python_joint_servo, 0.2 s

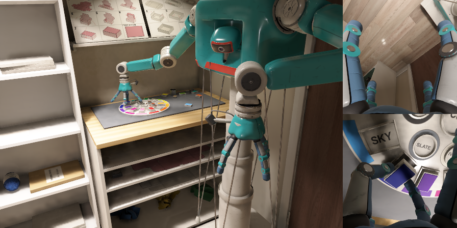R joints 12 43 20 50 35 -82 -99, 323 -681 49, 0 0 -100, 46 89 0, 26, tips 0 -20 123, 90 0 114, 0 19 123, -93 0 111. L joints 19 77 -35 116 -107 80 -51, 344 423 198, 0 0 -100, 0 -100 0, 126, tips 0 73 123, 73 0 123, 0 -73 123, -73 0 123. Torso joints 618. Base. Camera 753 869 550, -40 -85 -35, -90 44 -4
right.servo_j([0.203, 0.755, 0.355, 0.872, 0.611, -1.433, -1.732])
right.gripper.move(0.026)
right.move_thumb(0.000, -0.020, 0.123)
right.move_index(0.090, 0.000, 0.114)
right.move_middle(0.000, 0.019, 0.123)
right.move_ring(-0.093, 0.000, 0.111)
left.servo_j([0.335, 1.350, -0.614, 2.023, -1.875, 1.403, -0.897])
left.gripper.move(0.126)
left.move_thumb(0.000, 0.073, 0.123)
left.move_index(0.073, 0.000, 0.123)
left.move_middle(0.000, -0.073, 0.123)
left.move_ring(-0.073, 0.000, 0.123)
torso.move(0.618)
base.move(0.000, 0.000, 0.000)

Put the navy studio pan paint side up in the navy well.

right.servo_j([0.202, 0.754, 0.356, 0.873, 0.609, -1.431, -1.729])
right.gripper.move(0.010)
right.move_thumb(0.000, -0.019, 0.122)
right.move_index(0.090, 0.000, 0.113)
right.move_middle(0.000, 0.016, 0.122)
right.move_ring(-0.094, 0.000, 0.111)
